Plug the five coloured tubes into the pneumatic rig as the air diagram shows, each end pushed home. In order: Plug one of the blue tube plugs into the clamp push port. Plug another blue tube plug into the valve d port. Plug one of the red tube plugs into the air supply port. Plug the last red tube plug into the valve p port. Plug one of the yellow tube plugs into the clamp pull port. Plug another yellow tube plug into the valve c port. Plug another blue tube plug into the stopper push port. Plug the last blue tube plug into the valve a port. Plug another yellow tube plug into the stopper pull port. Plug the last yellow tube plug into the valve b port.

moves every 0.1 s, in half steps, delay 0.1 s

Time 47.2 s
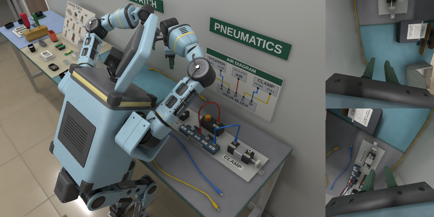C543 R496695526500600500511500599027e526658457 L466694569500600500410500456027e394663582

B482478500
B488486500
hold
hold
R499502506
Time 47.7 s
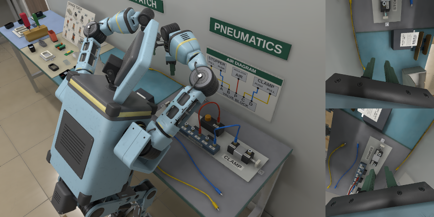C543 R496695517500600500511500599027e526658448 L466694560500600500410501456027e395663573

hold
hold
hold
hold
R504506505500500493513
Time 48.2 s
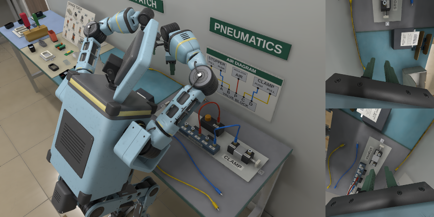C543 R496695517500600500511500599027e526658449 L466694561500600500410500456027e394663574

R510516510499500486500
R520534520498500477500
R533552530496500471500
R541566537495500466500
R543572540496500465500e479514538
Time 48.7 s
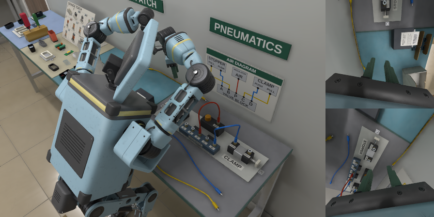C543 R503706523522597497511501599040e522659455 L466694560500600500410500456027e394663574

R546574541498500467500e479518538
R545574539499500468500e480524540
R545576539497500470500e479530541
R543576537498500471500
R542576536498498471500
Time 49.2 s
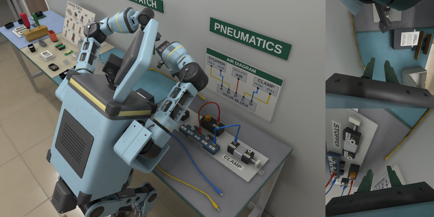C543 R515727534549587494511500599040e517667467 L466694560500600500410500456027e395663574

R540578533497498472500
R537580529497500472500
R535578523498500474500e475548539
R526566515500500480500e480538527
R517550510500500487500
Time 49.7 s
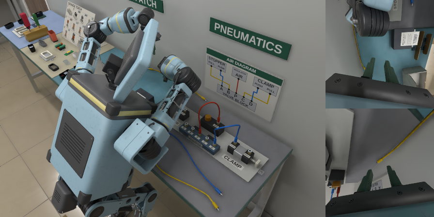C543 R524747541568573492511500599040e511679477 L466694561500600500410500456027e394663574

R508526504500500493500
hold
hold
hold
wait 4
R523500490
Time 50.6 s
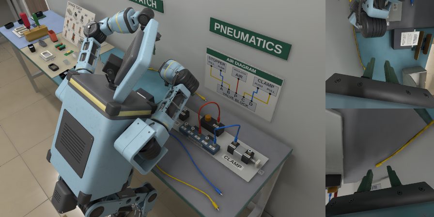C543 R525750541570571492511500599040e510682478 L466694560500600500410500456027e394663574

R547504482
R562512479
R558520481500498500500
R546526488
R532530493e510514497
